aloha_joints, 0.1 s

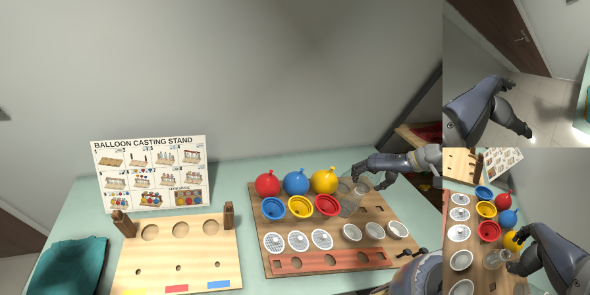R joints 80 63 -54 55 84 -93 -79, 424 -541 1009, 0 0 -100, 69 72 0, 46, tips 15 16 124, 24 77 125, 6 77 125, -10 40 66, -22 39 59. L joints 50 95 64 84 -54 -107 -68, 162 682 1245, 0 0 -100, -60 -80 0, 96, tips 15 12 123, 21 -106 124, 4 -106 125, -13 -107 122, -28 -104 102. Torso joints 682. Base. Camera 114 -11 1546, 71 -9 -70, -13 -99 0
[0.875, 1.660, 1.116, 1.464, -0.947, -1.866, -1.187, 1.00, 0.015, 0.012, 0.123, 0.021, -0.106, 0.124, 0.004, -0.106, 0.125, -0.013, -0.107, 0.122, -0.028, -0.104, 0.102, 1.390, 1.093, -0.951, 0.967, 1.467, -1.631, -1.376, 0.48, 0.015, 0.016, 0.124, 0.024, 0.077, 0.125, 0.006, 0.077, 0.125, -0.010, 0.040, 0.066, -0.022, 0.039, 0.059, 0.682, 0.000, 0.000, 0.000]

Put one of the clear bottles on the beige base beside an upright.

[0.875, 1.660, 1.116, 1.464, -0.947, -1.866, -1.187, 1.00, 0.015, 0.012, 0.123, 0.021, -0.106, 0.124, 0.004, -0.106, 0.125, -0.013, -0.107, 0.122, -0.028, -0.104, 0.102, 1.389, 1.085, -0.954, 0.963, 1.459, -1.622, -1.384, 0.48, 0.015, 0.015, 0.124, 0.024, 0.077, 0.125, 0.006, 0.078, 0.125, -0.010, 0.040, 0.066, -0.021, 0.039, 0.059, 0.682, 0.000, 0.000, 0.000]
